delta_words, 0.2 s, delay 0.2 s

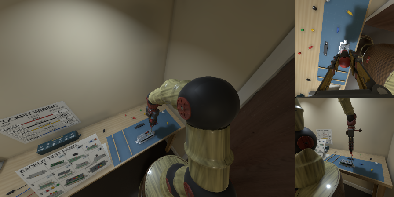R 35 711 435, 0 100 0, 70 0 -71, 31. Base. Camera 1779, 0 71 71, 100 0 0

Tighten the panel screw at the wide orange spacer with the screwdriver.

R left 1 down 3 away 1 cw 39 close 9 B500500500
